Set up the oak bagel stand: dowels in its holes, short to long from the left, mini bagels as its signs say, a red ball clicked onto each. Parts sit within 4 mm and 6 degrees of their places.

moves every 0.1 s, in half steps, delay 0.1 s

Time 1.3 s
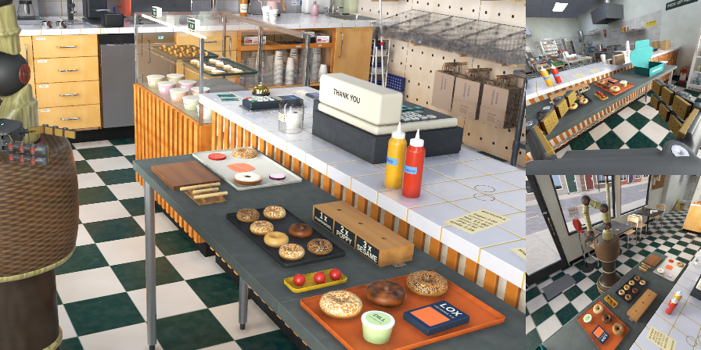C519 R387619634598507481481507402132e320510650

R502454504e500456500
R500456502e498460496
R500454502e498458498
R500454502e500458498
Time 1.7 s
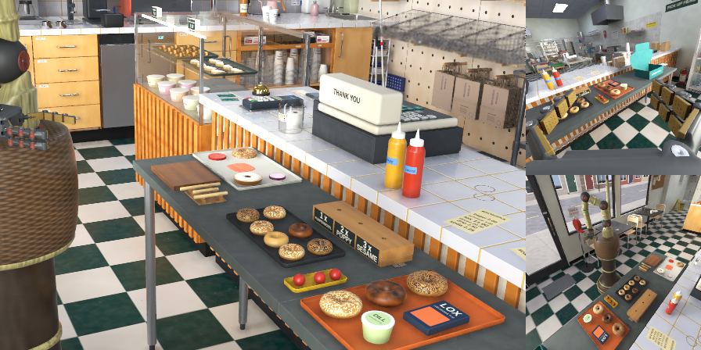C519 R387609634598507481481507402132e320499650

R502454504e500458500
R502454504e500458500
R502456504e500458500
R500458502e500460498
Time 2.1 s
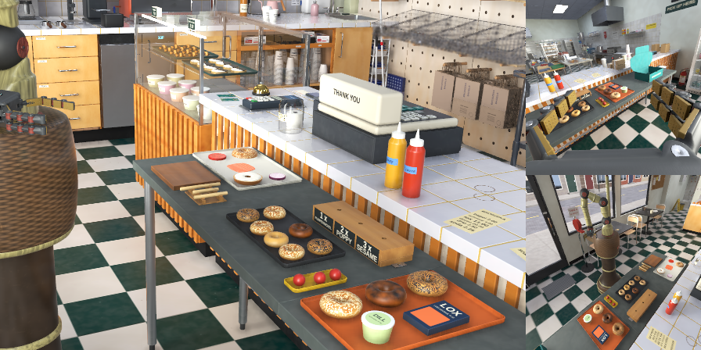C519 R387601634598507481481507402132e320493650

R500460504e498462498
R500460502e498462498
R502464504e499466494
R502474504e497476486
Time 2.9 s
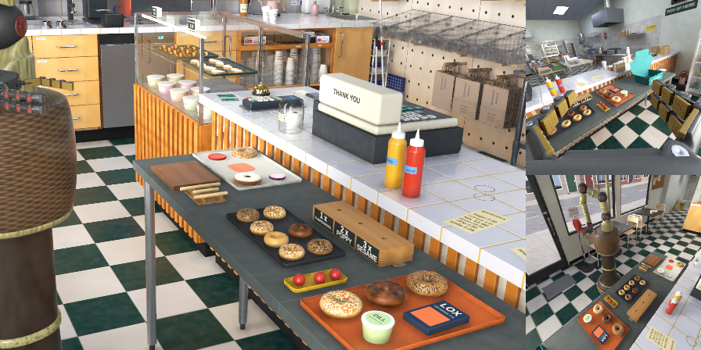C519 R387591634598507481481507402132e320482648

hold
hold
B500498500
B501492500
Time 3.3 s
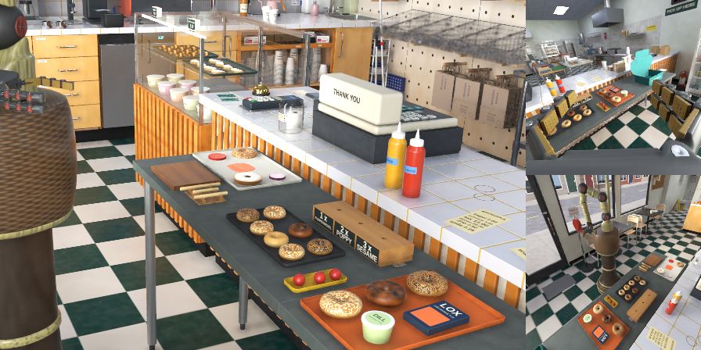C519 R387590634598507481481507402132e320482648

B503485500
B504478500
B505471500
B506465500
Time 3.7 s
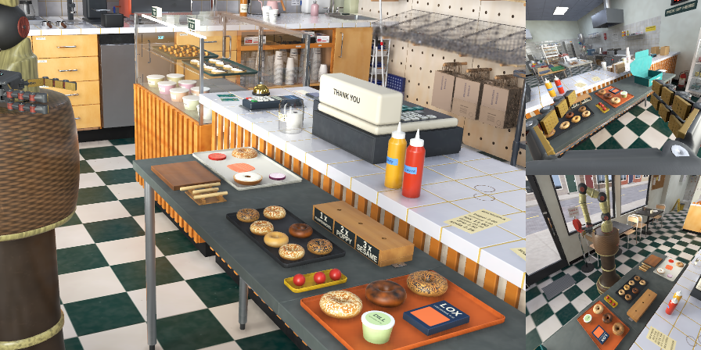C519 R391590632598507481481507402132e324482645

B507459500
B508454500
B508449500
B509446500
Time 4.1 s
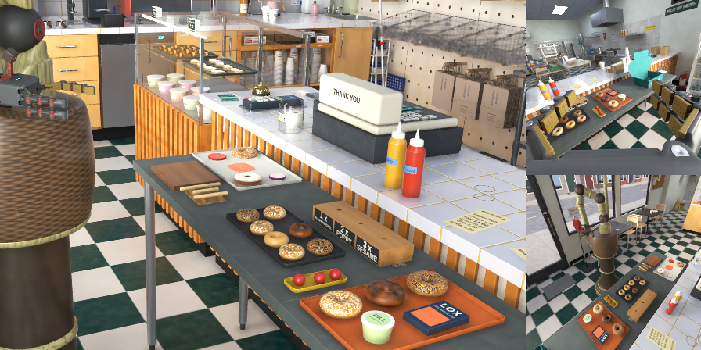C519 R406590620598507481481507402132e342482632

B510443500
B511440500
B510438500
B510437500
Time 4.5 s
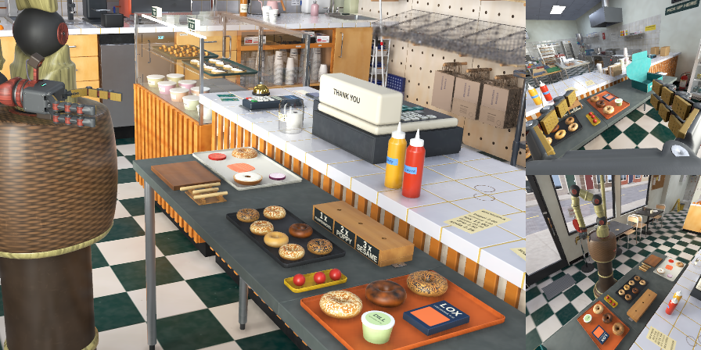C519 R426590606598507481481507402132e361482618

B510437500
B511438500
B511440500
B510442500
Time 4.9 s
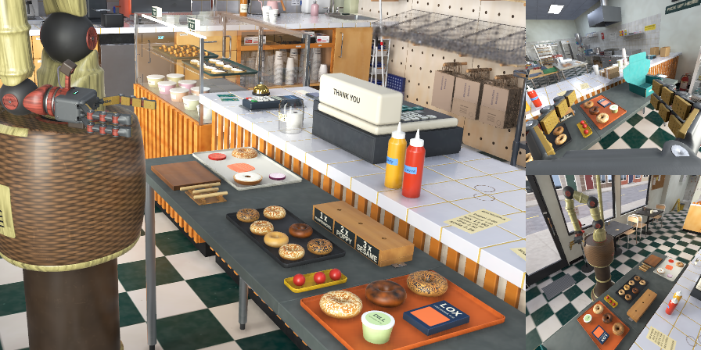C519 R447590590598507481481507402132e382482603

B509445500
B508449500
B508454500
B507459500
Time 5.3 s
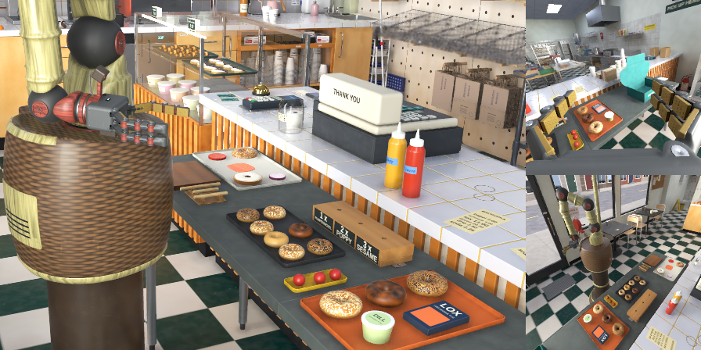C519 R465590577598507481481507402132e399482590

B506465500
B505471500
B504477500
B503484500
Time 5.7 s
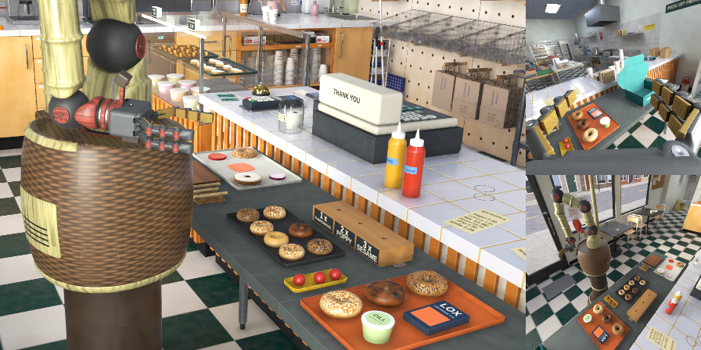C519 R475590570598507481481507402132e407481584

B501492500
hold
hold
hold
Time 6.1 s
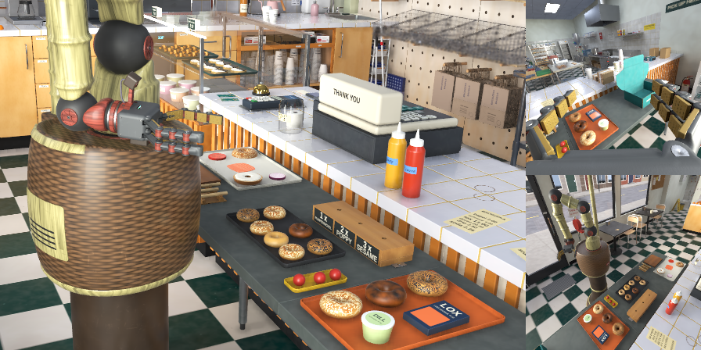C519 R479590568598507481481507402132e411481582

hold
hold
hold
hold
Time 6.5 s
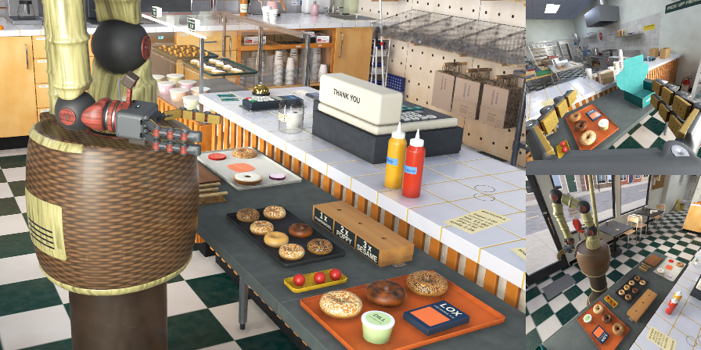C519 R479590568598507481481507402132e411482581

hold
hold
R516500524502490500460
R536502546504480500460
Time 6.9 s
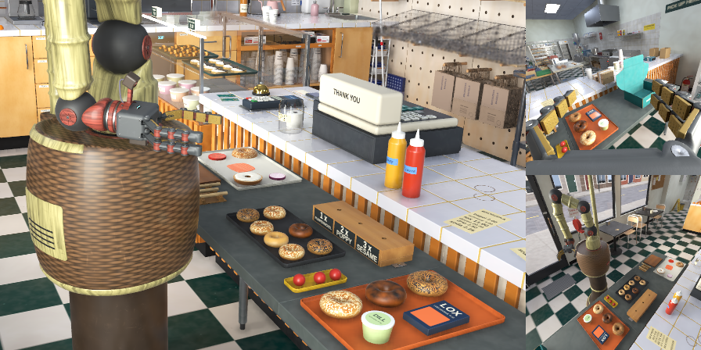C519 R479590567598507481481507402132e411482581

R559506576506466503460
R569510597508456505500
R569512617510448505500
R563514624509444507460
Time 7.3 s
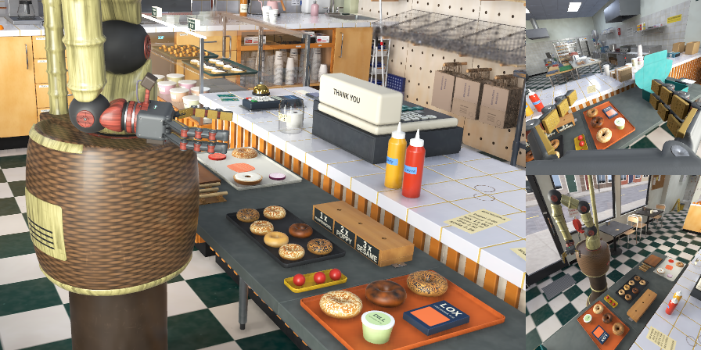C519 R489592581600509503502511401127e420482579

R552514631507442507460
R542516636505440509460
R529518641503438508460
R517520642501436510460
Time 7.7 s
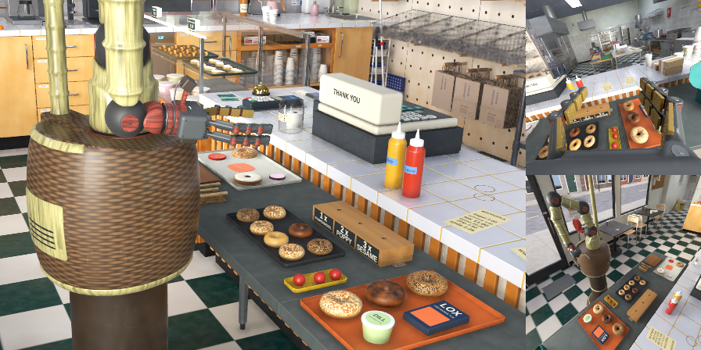C519 R502596610588513547544518412092e443483580

R505524643499434512460
R493526642497432512460
R481530637495430512460
R470532632493428511460
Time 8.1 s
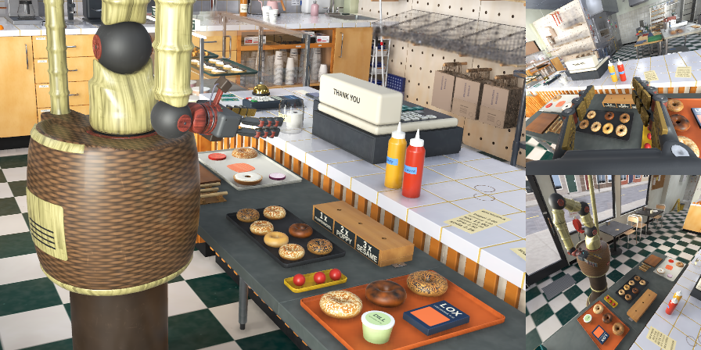C519 R503601638556519581577523441064e464484588

R460534623489428511467
R453536612487428509500
R451540600483430506500
R447542591482430504500
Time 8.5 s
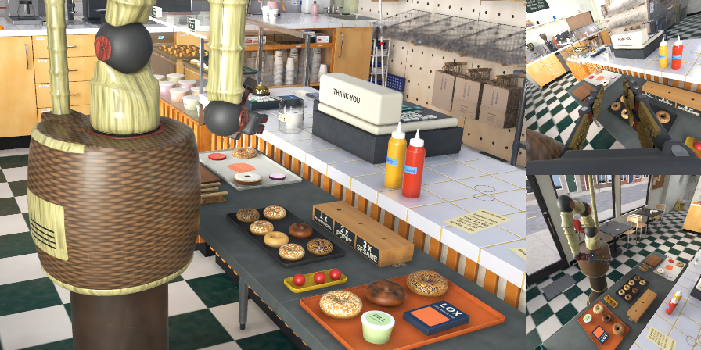C519 R496609663508528596595527484028e482486605

R448544584480430502500
R451548576480430500500
R455550570478432496500
R462554567478434494500
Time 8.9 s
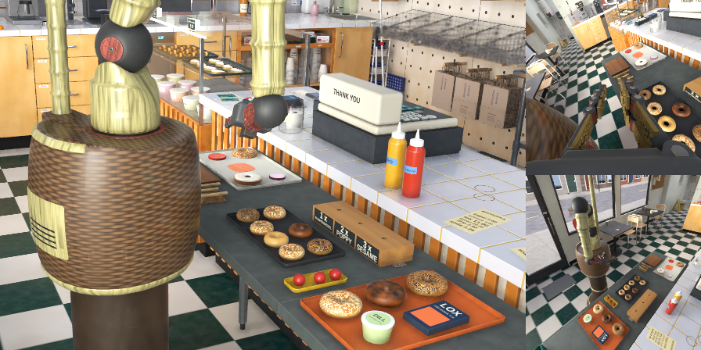C519 R486619680463541583592529527026e495489629

R468554565477434488500
R474556568477434484500
R481558573480436480500
R488562581480438476500
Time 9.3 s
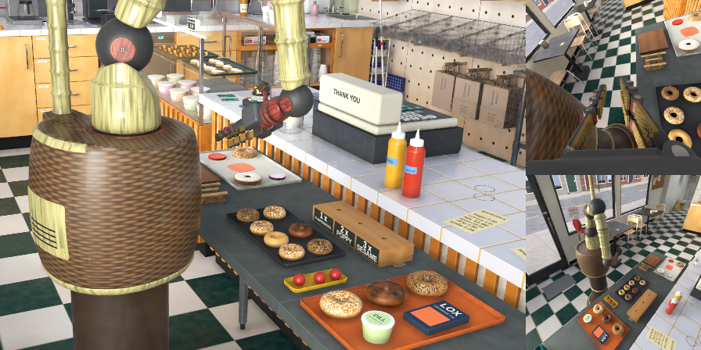C519 R481629693436554555576530558026e498491650

R497562592483440472500
R502562605487442469500
R503558615491446467500
R503554621495452467500
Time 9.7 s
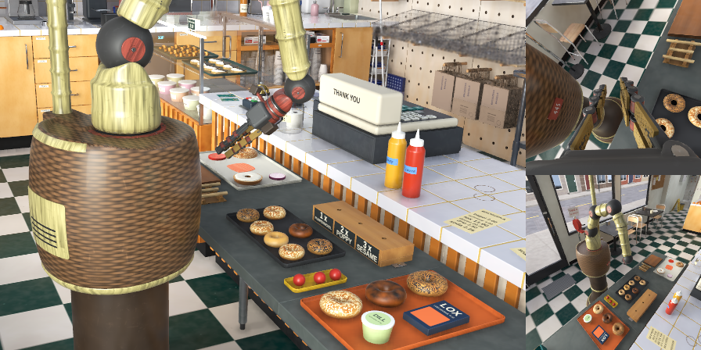C519 R481645715433573513545527585026e491498687

R503548623499458468500
R503544623503462468500
R502538625507468469500
R502534629511472471500
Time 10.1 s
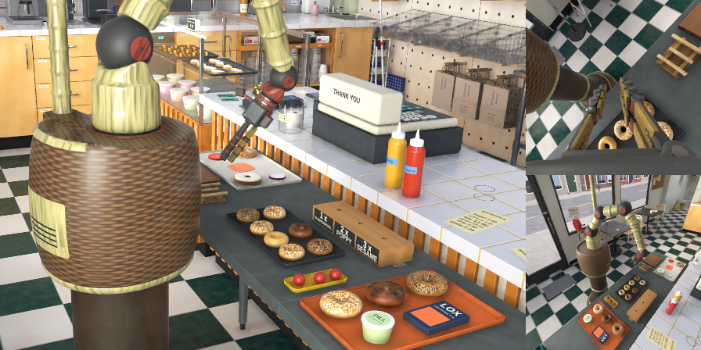C519 R481655741449586493523521595026e480505708

R504530629513476473500
R504526629513478473500
R506522627514482475500
R507518619516484477500
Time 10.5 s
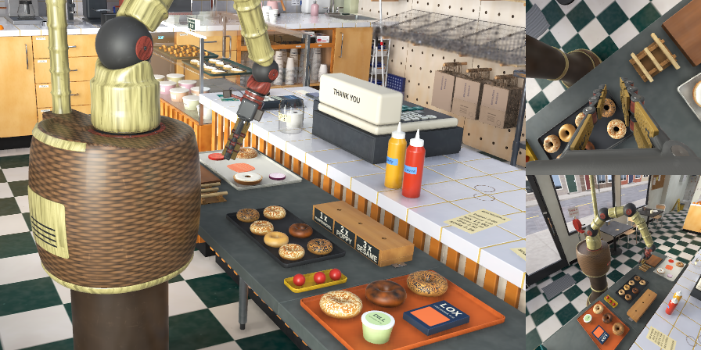C519 R482662768468594491508512599026e470513721

R513512600516490481500
R515508578513494485500
R517502552511498489500
R515500530509498493500
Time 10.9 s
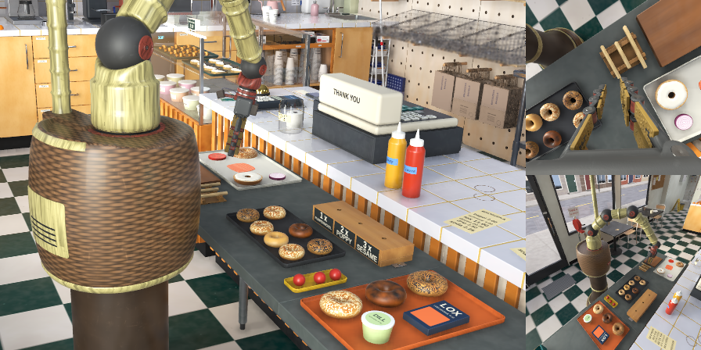C519 R484665789480598497501503600026e466518727

R511496511
hold
hold
R500498496
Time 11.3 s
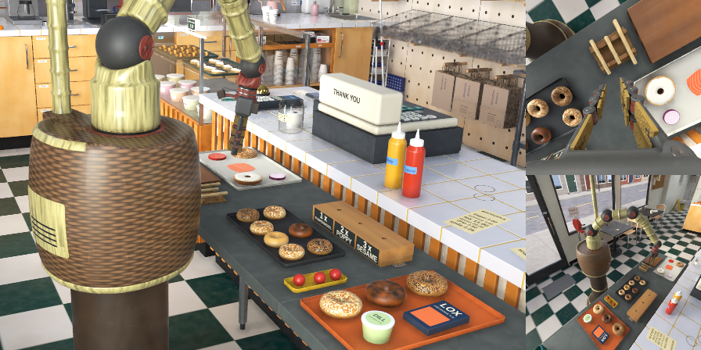C519 R485665792483598500501500600026e466518727

R496500498
R482508498497490506500
R464522499493478513500
R442544501492462523500
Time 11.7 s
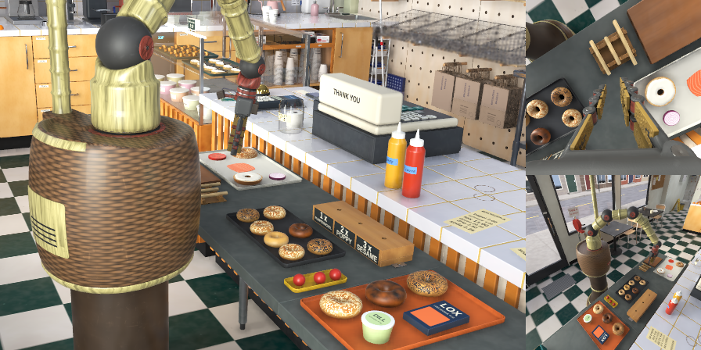C519 R483667792480598498496501600026e466522729

R427558505491454531500
R427562503493454531500
R440556502497462528500
R456540498500474522500
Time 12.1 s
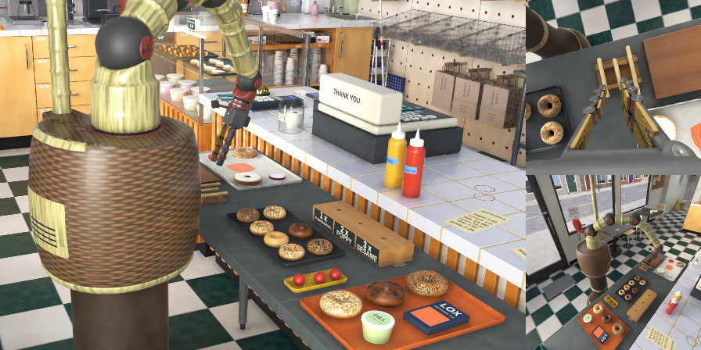C519 R469679793464592483466504594026e465541737

R470526495501484514500
R486510497501492508500
hold
hold
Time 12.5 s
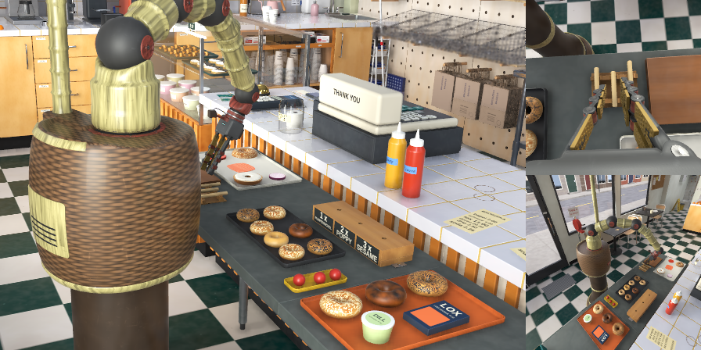C519 R464685793458588479456500590026e464548738

hold
hold
hold
R499492494
hold
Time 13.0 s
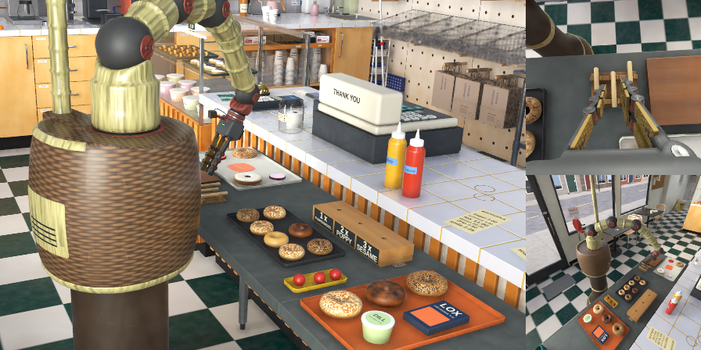C519 R464684793458588479456500590026e464548738

hold
R500496496
hold
hold
R496512496
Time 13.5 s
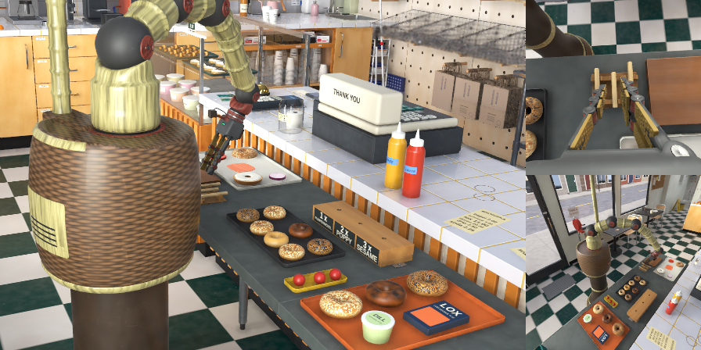C519 R464684793458588479456500590026e464547738

R493532493
R489548491
R492548495502500498500
R496544496
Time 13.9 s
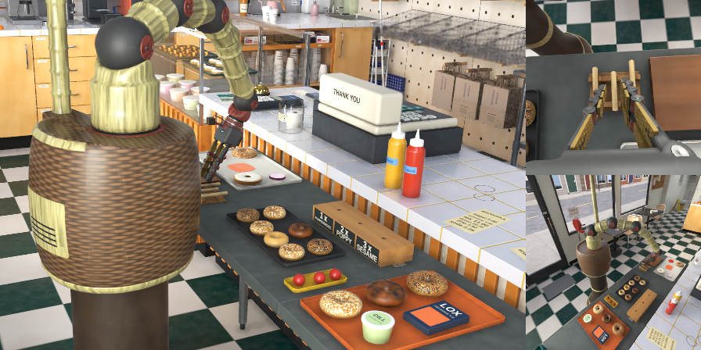C519 R463693793458588479456500590026e464554739

R498540496502500500474
R498532496
R500524496
R500512498
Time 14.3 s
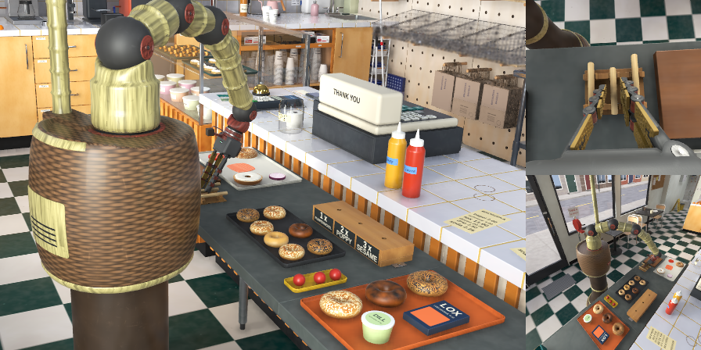C519 R462701792458588479456500590026e464561739

hold
hold
hold
hold
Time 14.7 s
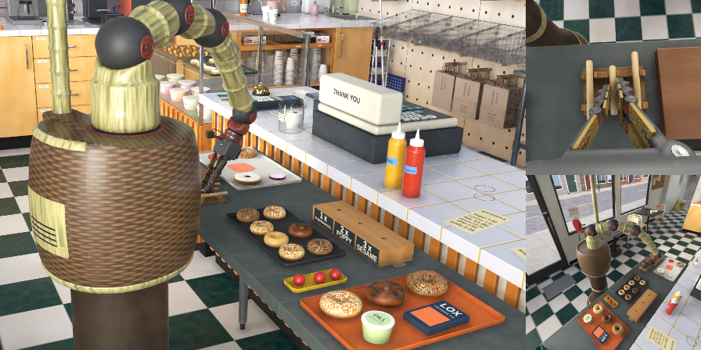C519 R462701793458588480456500590012e464562740

hold
R500470496
R505442492500498498500
R526422480507494489500
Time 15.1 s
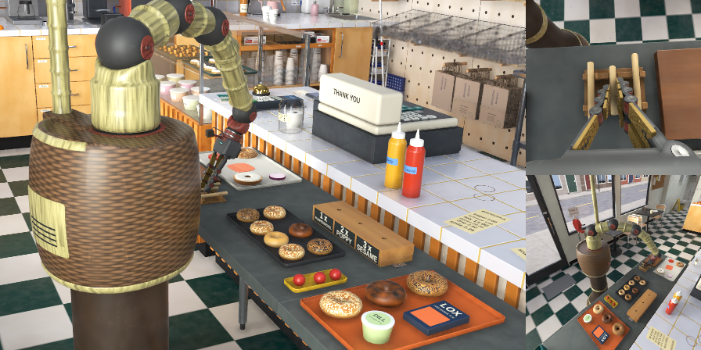C519 R463697793459589480456499590011e464557739

R548426462512490479500
R571444450517486471500
R582468443519484468500
R586486442519482468500
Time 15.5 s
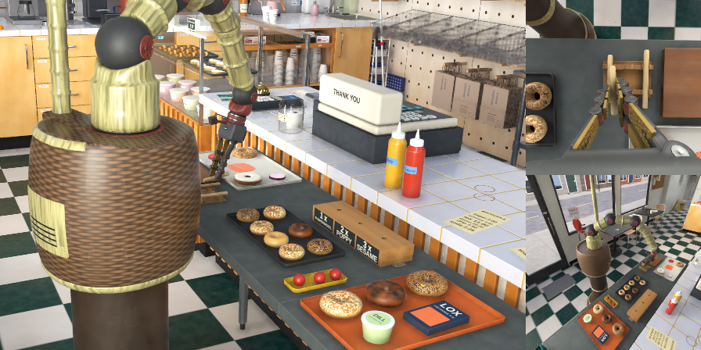C519 R475686784476596488448498586011e465535733

R586488444521480468500
R586486444521480470500
R586486442523482472500
R586486442525486474500
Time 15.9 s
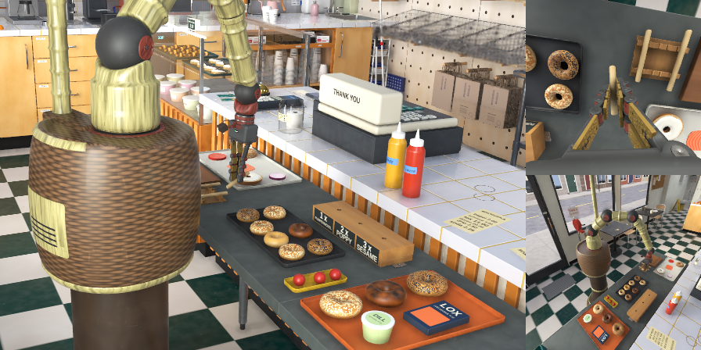C519 R491684774495600499438497579011e468526727

R584486442525492474500
R586484442524498476500
R581486447526504478500
R569488454522506480500
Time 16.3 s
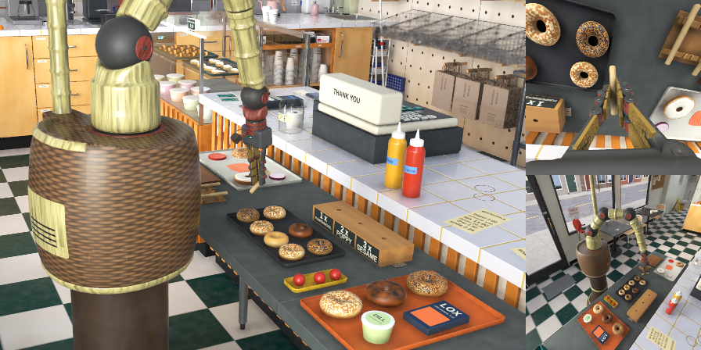C519 R508681763511598517434495575011e474518716

R556490463516506483500
R549490466513504487500
R551490467513504485500
R563490454518506480500
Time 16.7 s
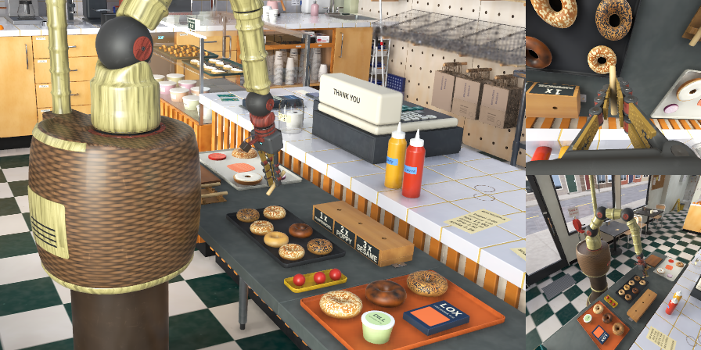C519 R520680755523593529436492577011e481516708

R577488445521508474500
R584484442521510472500
R586484442521510470500
R586484442521510466500
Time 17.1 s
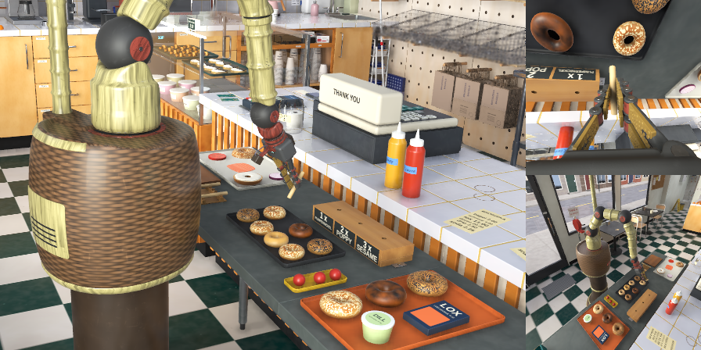C519 R537677744542582539440492579011e488519699

R585486446519510464500
R586490456518510461500
R585494470518508461500
R577500489517506463500
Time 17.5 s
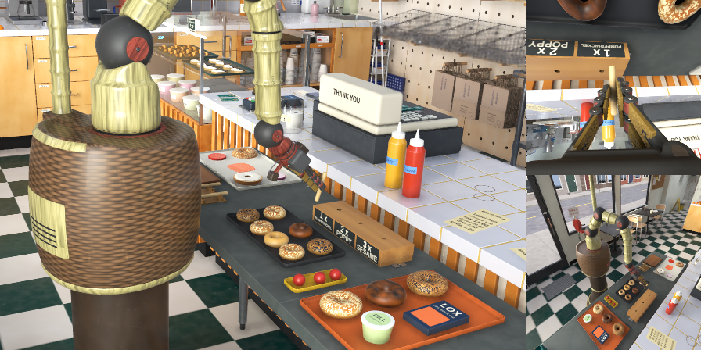C519 R554675736563563546443497582011e495529692

R566506504515502469500
R549506515510500477500
R531504515505500484500
R513500509503500492500
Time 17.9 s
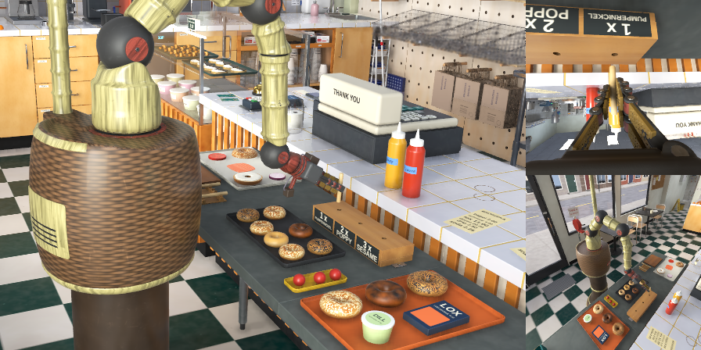C519 R566677738572548550443500582011e499541692

Re514510517
Re515506515
hold
hold
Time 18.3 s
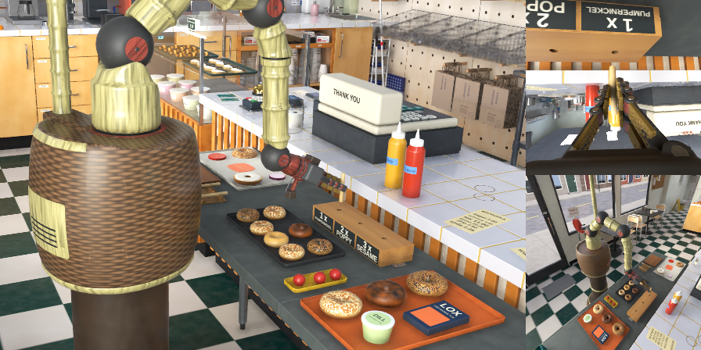C519 R566677738573547550443500582011e501541693

R498516504
R497534508
R497538508
R497528506
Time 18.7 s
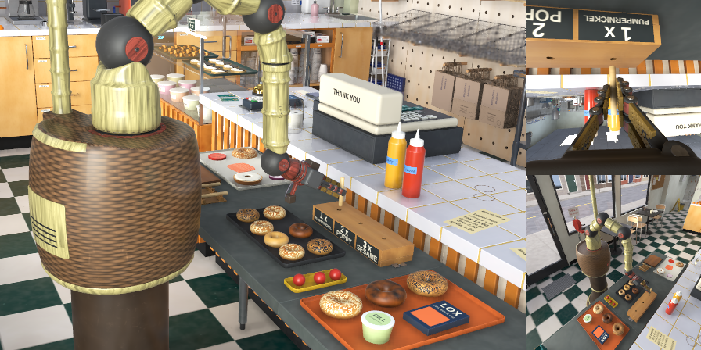C519 R566683739573547550443500582011e501547695

R496522500
R492524495498500504500
R491532493
R489540491495500508500
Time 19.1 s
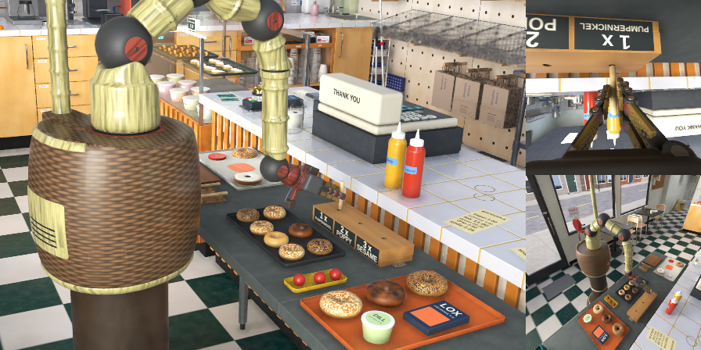C519 R566685740574545551443500582011e501550695

R489542491493500509500
hold
hold
hold
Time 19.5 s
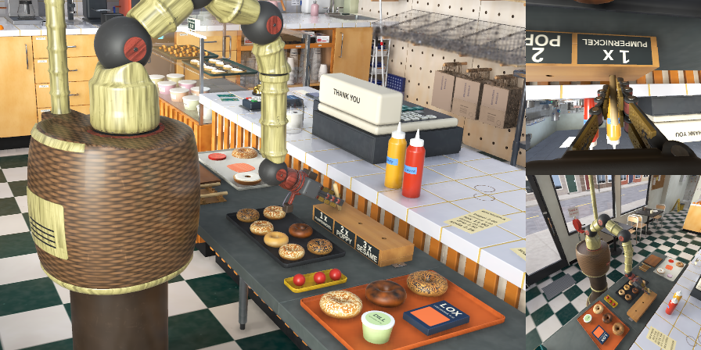C519 R564689739572548549443501582011e501552696

R500504498497500506500
R502502500497500508500
R504500500493500513500
R506500503488500517500
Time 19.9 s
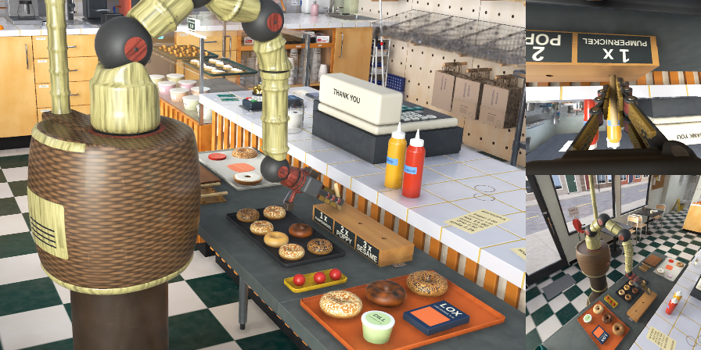C519 R565689739570553548443500582011e502549695

R508500505484500523500
R508500505484500523500
R508502503486500521500
R506504501490500517500
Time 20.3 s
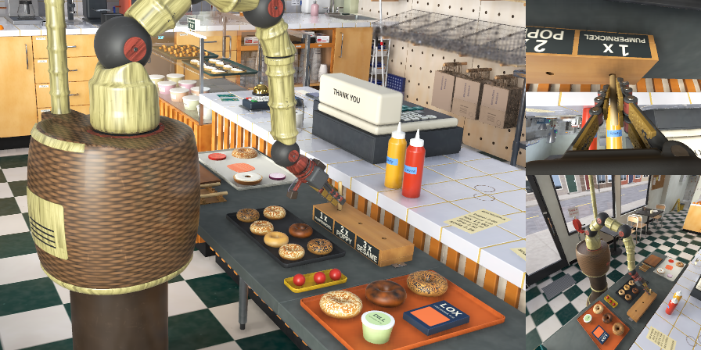C519 R567688741561568542443500582011e502540696

R502504500495500510500
R498506498498500504500
hold
hold
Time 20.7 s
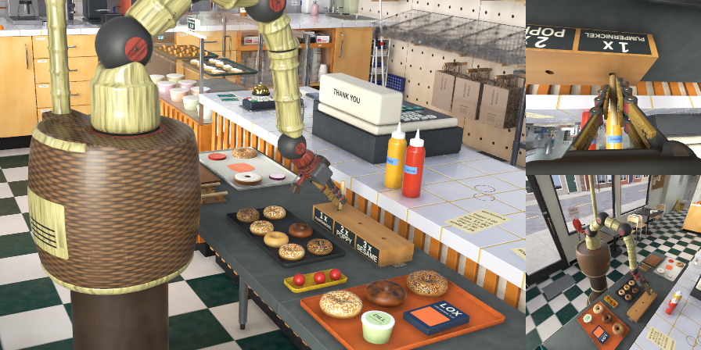C519 R567688741558571540443500582011e502538696

R498500498
R498494498500500500500
R496492498498500502500
R493492493497500506500
hold
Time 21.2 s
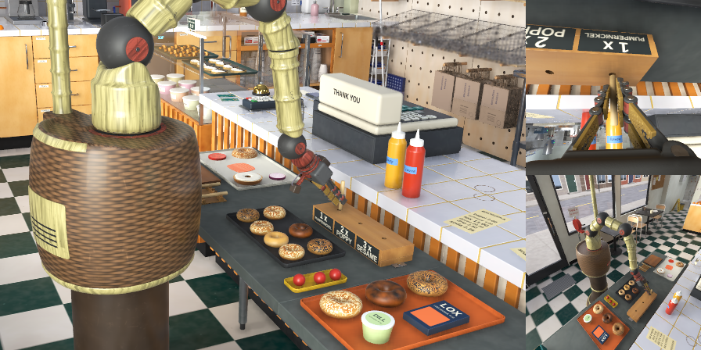C519 R567688741557572539443500582011e502537695

R496496496
R498502498
R498506498
R498506498
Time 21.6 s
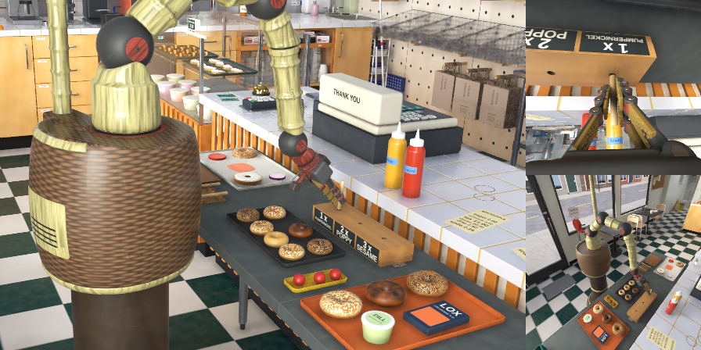C519 R566688740556573539443499582011e502537695

R498504498
hold
hold
R496510498498500502500
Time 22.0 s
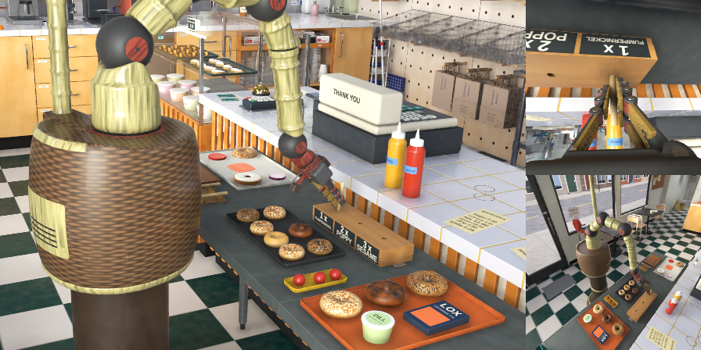C519 R566688740556573539443500582011e502537695

R494518495498500504500
R494518495
hold
hold
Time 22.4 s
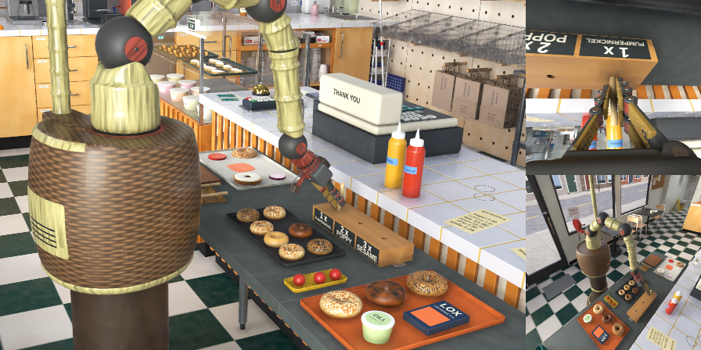C519 R566689740556573539443500582011e502538695

hold
R496504498
R498498500500500500510
R498498500500500498509
hold
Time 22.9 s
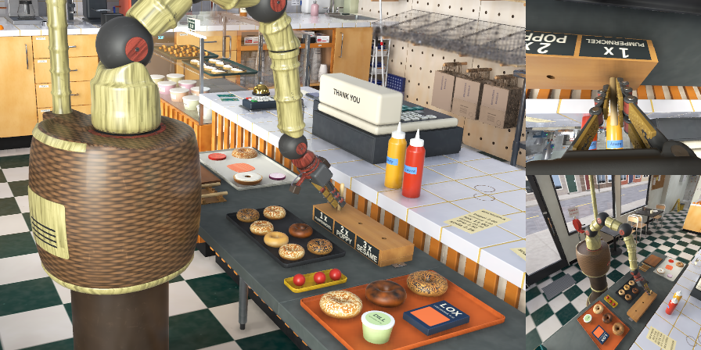C519 R566690740556573539443500582011e502538695

hold
hold
R498494498
R498492498
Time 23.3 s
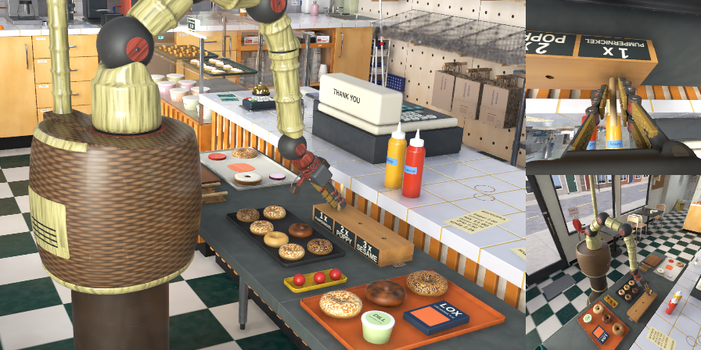C519 R566690740556573539443500582020e502538696

R502478498
R504462500
R506458503
R502470500
